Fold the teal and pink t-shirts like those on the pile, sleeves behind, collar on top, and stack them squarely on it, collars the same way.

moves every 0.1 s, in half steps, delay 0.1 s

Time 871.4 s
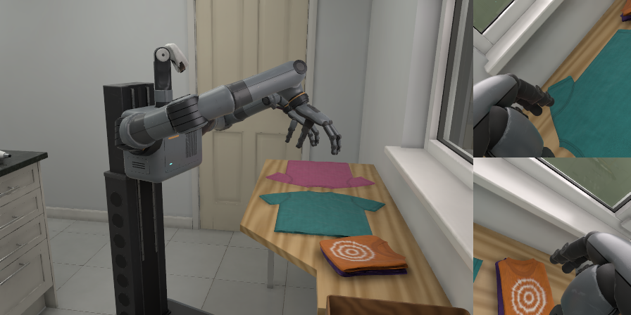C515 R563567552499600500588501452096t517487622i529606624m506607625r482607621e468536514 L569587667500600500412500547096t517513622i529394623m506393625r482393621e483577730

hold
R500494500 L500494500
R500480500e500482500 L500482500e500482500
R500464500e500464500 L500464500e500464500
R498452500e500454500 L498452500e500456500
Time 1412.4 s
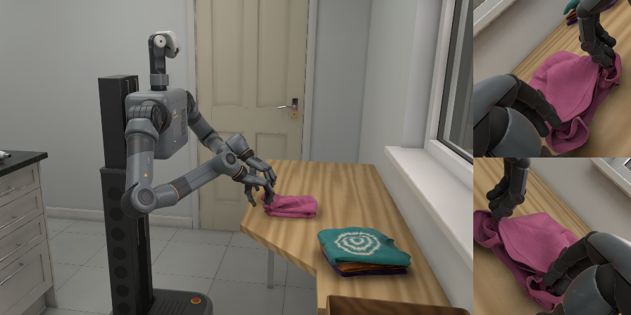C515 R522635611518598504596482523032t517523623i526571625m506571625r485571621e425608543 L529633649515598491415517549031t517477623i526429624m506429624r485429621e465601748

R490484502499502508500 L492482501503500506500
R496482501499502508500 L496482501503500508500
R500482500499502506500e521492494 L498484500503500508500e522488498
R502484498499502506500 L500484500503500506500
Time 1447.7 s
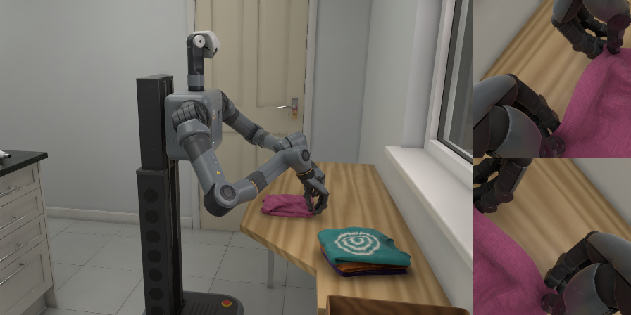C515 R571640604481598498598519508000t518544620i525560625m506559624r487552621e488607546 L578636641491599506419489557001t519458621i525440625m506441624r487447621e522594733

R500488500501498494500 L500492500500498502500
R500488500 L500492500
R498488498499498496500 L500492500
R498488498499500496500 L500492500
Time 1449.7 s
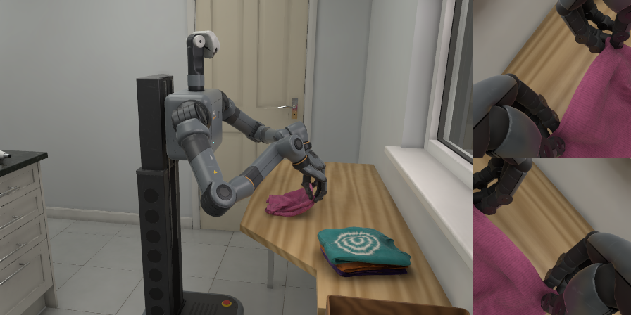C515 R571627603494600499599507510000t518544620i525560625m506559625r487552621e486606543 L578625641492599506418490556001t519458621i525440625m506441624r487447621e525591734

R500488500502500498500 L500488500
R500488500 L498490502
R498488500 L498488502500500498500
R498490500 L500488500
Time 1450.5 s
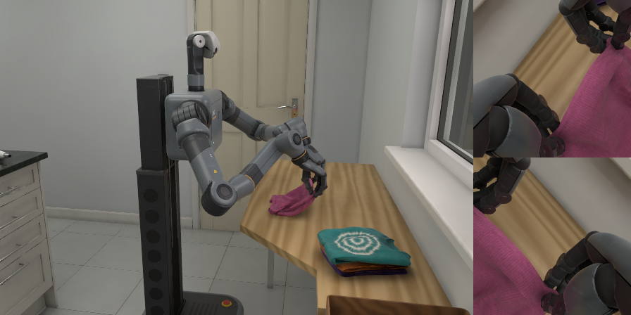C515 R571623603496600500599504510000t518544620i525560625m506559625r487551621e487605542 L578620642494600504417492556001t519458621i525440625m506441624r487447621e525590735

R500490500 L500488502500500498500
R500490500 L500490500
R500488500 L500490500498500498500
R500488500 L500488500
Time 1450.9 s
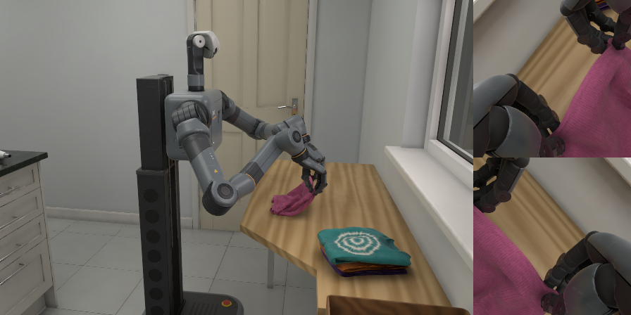C515 R570620603496600500599504510000t518544620i525560625m506559625r487551621e488605542 L577618642495600504417494556001t519458621i525440625m506441624r487447621e525589736

R498490498 L498488502500502498500
R498490498 L498488500499502496500
R498490500 L500488500
R500492500 L500490500
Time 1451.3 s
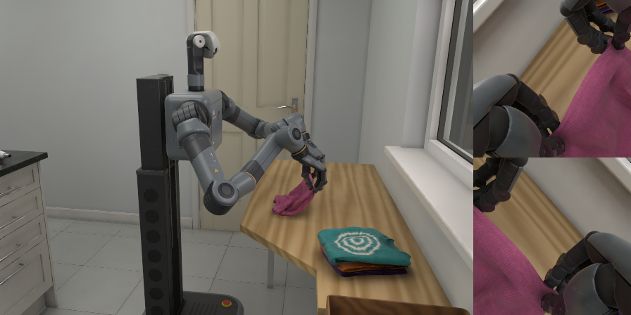C515 R570618603496600500599504510000t518544620i525560625m506559625r487551621e489604542 L577615642497600503418496557001t519458621i525440625m506441624r487447621e525588736

hold
L500500500498500500500
R500500500500500498500
hold
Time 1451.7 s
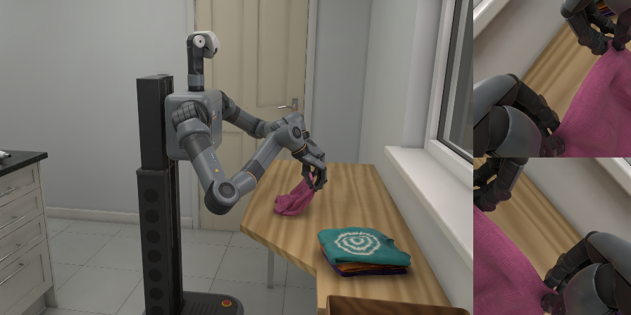C515 R570617603496600500599504510000t518544620i525560625m506559625r487551621e489604542 L577614642497600502418496557001t519458621i525440625m506441624r487447621e525588736

R498500500
hold
hold
R500492500500498500500 L500492500500500498500
R502484498500498498500 L500486500499498496500
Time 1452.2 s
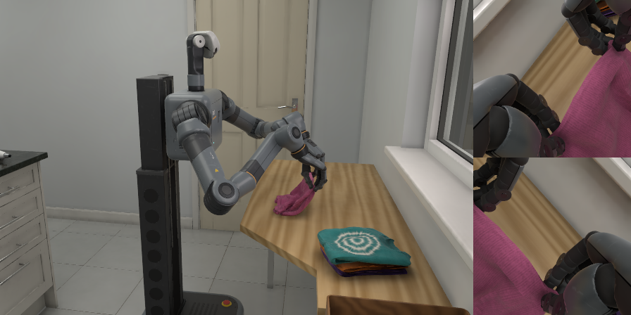C515 R570617603496600500599504510000t518544620i525560625m506559625r487551621e489604542 L577614642497600502418496557001t519458621i525440625m506441624r487447621e525588736

R502480498501498496500 L500480500
R502478498501498496500 L500478500497498496500
R501476496499498496500 L500476500497498496500
R503472495499498494500 L500476500497498496500r500501500
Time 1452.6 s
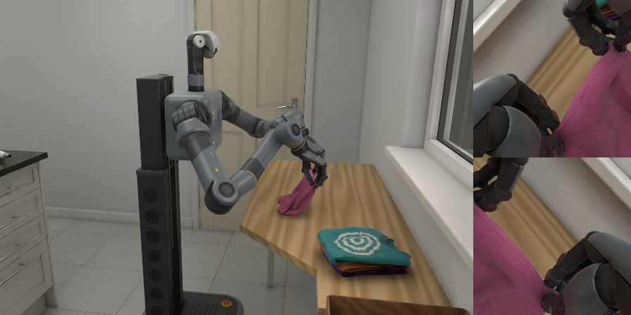C515 R571613603499600500599501512000t518544620i525560625m506559625r487551621e489604542 L578610641499600501417499556001t519458621i525440625m506441625r487447621e526587737

R504470497501498494500 L500472498497498494500
R504470497501496494500 L500470498497496494500
R505468495501496494500e507486491 L500468498497496494500
R505466495501496494500 L500466498497496494500
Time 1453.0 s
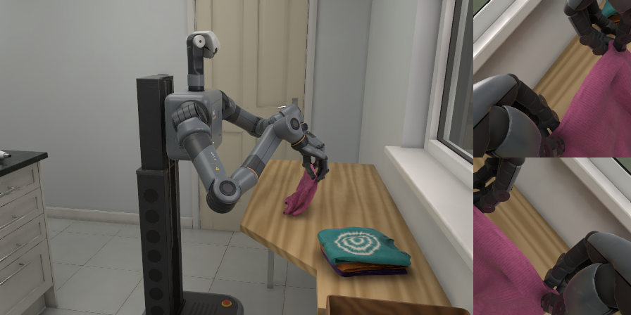C515 R572607602503600500599497514000t518544620i525560625m506559625r487551621e491602541 L578604641503600498416503554001t519458621i525439625m506440625r487448621e526586737

R506464497501494494500 L500466498497494494500i498525489
R508464497501494492500 L499466496497494494500
R509464494501494492500 L499464496495494493500m500514494
R509462494503492491500 L499462496495492493500
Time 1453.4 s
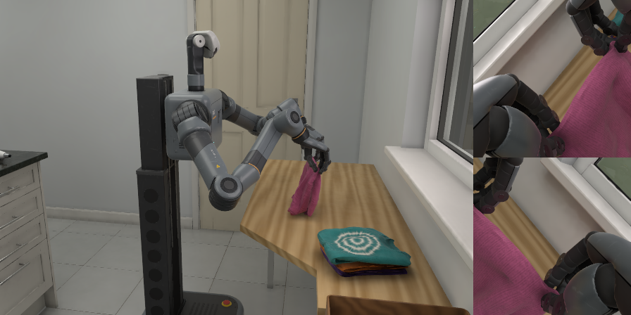C515 R573599601508600501598492517000t518544620i525560625m506559625r487551621e492600539 L578597640507600496414508550001t519458621i525440625m506440625r487448621e528585736

R509460494503492491500 L499462496497492494500t504469483
R509460494501490492500 L499462496497492494500
R511462494501490494500 L499462496497490492500i498525489
R513462496503488493500i498474488 L499460494497488492500
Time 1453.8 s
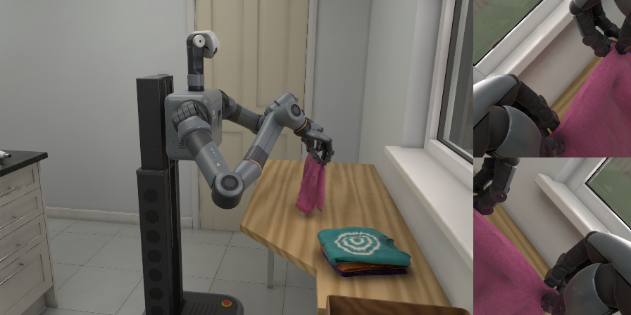C515 R576591600514599503596485524000t518544620i525560625m506559625r487551621e494597538 L578589639513599494412514544001t519458621i525440625m506440625r487448621e530583734

R515462493503488491500 L499462494497488492500
R515464493503488491500 L499464494497488492500i498526488m500515493r500501500
R515466493503486491500 L499466494499486492500
R515466495503486491500 L501468494499486492500t504468482
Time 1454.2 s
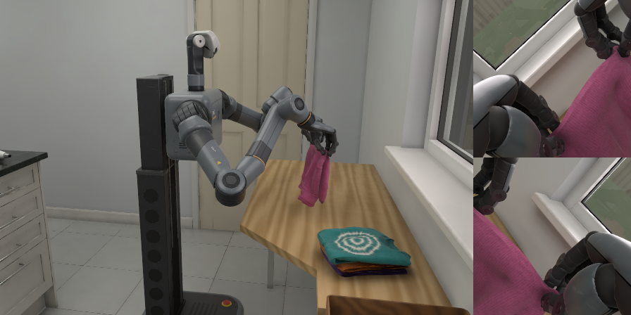C515 R579582599519598507593480532000t518544620i525560625m506559625r487551621e496595538 L578580638519598492409521536001t518458621i525440625m506440625r487448621e534582730

R515470495503488493500 L501470492497488492500
R517472495503488493500 L499472494497488492500
R517474495505488491500t504529483 L501474494499488492500
R517476495505488491500 L501476492499488492500
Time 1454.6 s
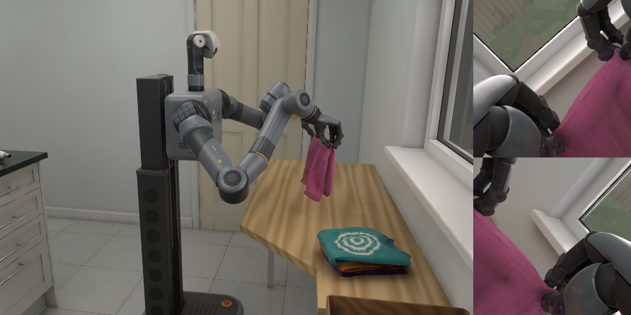C515 R583576598524597511588474540000t518544620i525560625m506559625r487551621e498593537 L578574637526596493407527526001t518458621i525440625m506440625r487449621e538579726

R517478495505488493500 L501480492499488492500
R517480495505488493500 L503480493499488492500
R517482495503488493500 L505482493499488492500
R516484497503490493500 L505484493499488492500
